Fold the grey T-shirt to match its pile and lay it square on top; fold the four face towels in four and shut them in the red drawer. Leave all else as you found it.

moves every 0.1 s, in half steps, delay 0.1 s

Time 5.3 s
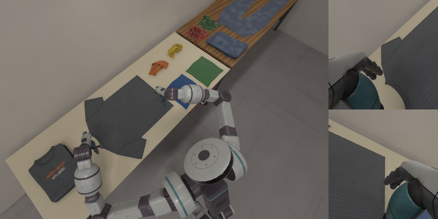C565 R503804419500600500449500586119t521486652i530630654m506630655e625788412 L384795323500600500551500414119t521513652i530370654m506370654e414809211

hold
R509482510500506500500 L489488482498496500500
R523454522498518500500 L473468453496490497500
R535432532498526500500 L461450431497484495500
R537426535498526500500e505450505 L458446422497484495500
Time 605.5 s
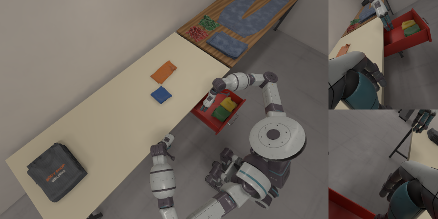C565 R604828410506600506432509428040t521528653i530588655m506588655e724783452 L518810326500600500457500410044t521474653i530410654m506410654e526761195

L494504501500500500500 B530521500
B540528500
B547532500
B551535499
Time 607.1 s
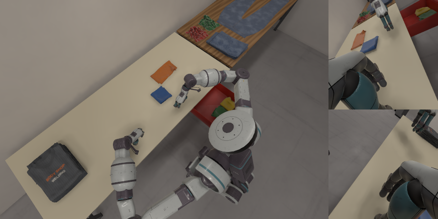C565 R548828419506600506431509428040t521528653i530588655m506588655e669783460 L462809335500600500457500410044t521474653i530410654m506410654e469761204

hold
hold
hold
hold
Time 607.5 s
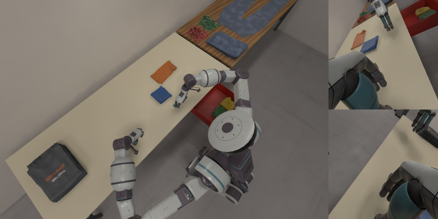C565 R548828419506600506431509428040t521528653i530588655m506588655e668783460 L461810335500600500457500410044t521474653i530410654m506410654e469761204

hold
R475486526498500502500
R452474555495498503500
R437468571495498505500
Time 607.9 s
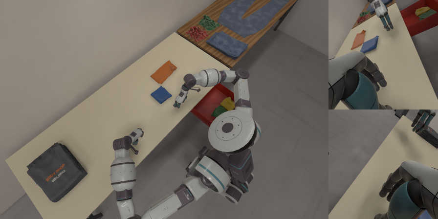C565 R546827420506600506431508428040t521528653i530588655m506588655e667783460 L462809335500600500457500410044t521474653i530410654m506410654e469761204

R436472568495498505500e448498508
R432474566495500505500e446496507
R432476566495500505500i500501500e440500506
R431484563497500506500e436504506
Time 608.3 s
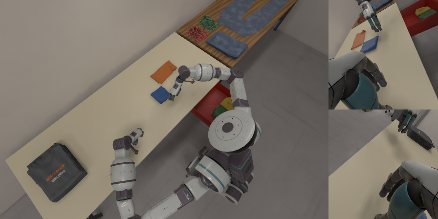C565 R533821434502600501432503427040t521528653i530588655m506588655e657783462 L461809335500600500457500410044t521474653i530410654m506410654e469760204

R429486563497500506500t500499500i500501500m500501500e432502505
R427488563i500501500e427500502
R423488560499500504500t500498500i500501500m500501500e421498499
R421492558i500501500m500501500e417496496
